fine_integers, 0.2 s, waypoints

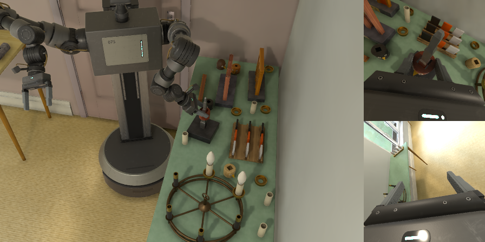R 515 -374 421, 81 -4 -58, -33 -86 -40, 110. L 402 348 154, 7 77 -64, 100 -9 0, 53. Base. Camera 1646 -3 1467, -67 13 -73, 17 98 1
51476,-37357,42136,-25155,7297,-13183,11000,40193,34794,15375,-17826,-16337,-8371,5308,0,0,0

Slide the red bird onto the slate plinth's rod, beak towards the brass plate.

51457,-37350,42162,-25152,7298,-13192,11000,40221,34782,12828,-17860,-16349,-8383,4129,0,0,0
